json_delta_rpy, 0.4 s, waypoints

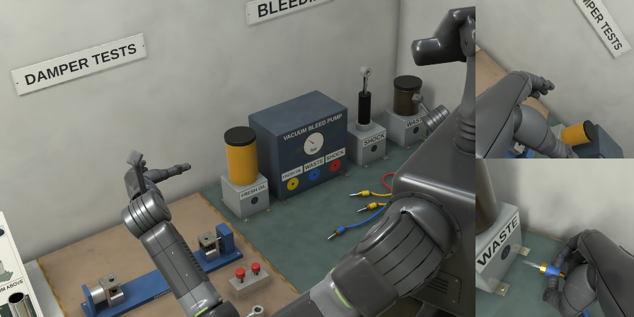R 342 -760 35, 42 -16 -89, -36 -93 0, 3, tips 18 34 106, 18 58 107, 6 46 62, -10 43 55, -22 42 50. L 588 140 387, 14 -97 -17, -96 -18 21, 96, tips 15 12 123, 21 -106 124, 4 -106 125, -13 -107 122, -28 -104 102. Base. Camera -274 889 1124, 55 -63 -54, -79 -61 -8

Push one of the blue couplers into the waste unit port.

{"right": {"position": {"x": 0.0, "y": 0.0, "z": 0.1}, "grip": 0.00, "thumb": {"thumb_x": 0.3, "thumb_y": 13.1, "thumb_z": -7.2}, "index": {"index_x": 3.0, "index_y": -13.7, "index_z": -8.0}, "middle": {"middle_x": 0.0, "middle_y": 0.0, "middle_z": 0.1}, "ring": {"ring_x": -0.1, "ring_y": 0.0, "ring_z": -0.1}, "little": {"little_x": 0.5, "little_y": 0.0, "little_z": 0.1}}, "left": {"position": {"x": 0.1, "y": 0.1, "z": -0.1}, "rotation": {"roll": 0.0, "pitch": -0.1, "yaw": 0.0}}}
